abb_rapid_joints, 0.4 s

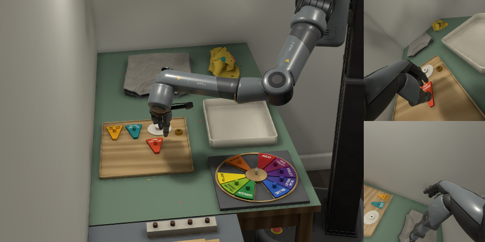R joints 107 33 -67 71 -106 88 -120, 588 92 488, 0 0 -100, 100 0 0, 96, tips 17 -13 122, 29 106 123, 6 107 125, -18 107 121. L joints 16 55 -12 84 94 -75 -68, 538 368 95, 1 -7 -100, -34 94 -7, 25, tips 17 -26 124, 25 -68 125, 6 -68 125, -13 -40 67. Torso joints 717. Base. Camera 129 2055 1189, 17 -83 -52, -98 -18 -3
T_ROB_R: MoveAbsJ [107.5,33.1,-67.2,70.8,-105.7,88.0,-119.9], vmax, fine, tool0;
T_ROB_R: g_MoveTo 96.0;
T_ROB_R: Set_thumb [16.8,-12.7,121.9];
T_ROB_R: Set_index [29.1,106.0,123.5];
T_ROB_R: Set_middle [5.6,107.0,124.6];
T_ROB_R: Set_ring [-18.0,106.8,121.1];
T_ROB_L: MoveAbsJ [16.0,54.8,-12.2,83.6,94.5,-75.0,-68.4], vmax, fine, tool0;
T_ROB_L: g_MoveTo 25.1;
T_ROB_L: Set_thumb [16.5,-26.0,123.7];
T_ROB_L: Set_index [25.4,-67.7,124.7];
T_ROB_L: Set_middle [5.6,-67.6,124.7];
T_ROB_L: Set_ring [-13.1,-40.3,66.6];
Set_torso [717.0];
Set_base [0.0,0.0,0.0];

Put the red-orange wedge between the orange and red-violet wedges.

T_ROB_R: MoveAbsJ [107.5,33.0,-67.2,70.8,-105.7,88.0,-119.8], vmax, fine, tool0;
T_ROB_L: MoveAbsJ [22.4,48.3,-16.7,74.4,89.2,-69.8,-67.8], vmax, fine, tool0;
T_ROB_L: g_MoveTo 25.3;
T_ROB_L: Set_thumb [16.7,-26.4,123.2];
T_ROB_L: Set_index [25.4,-67.4,125.1];
T_ROB_L: Set_middle [5.6,-68.0,124.8];
T_ROB_L: Set_ring [-13.1,-40.4,66.7];
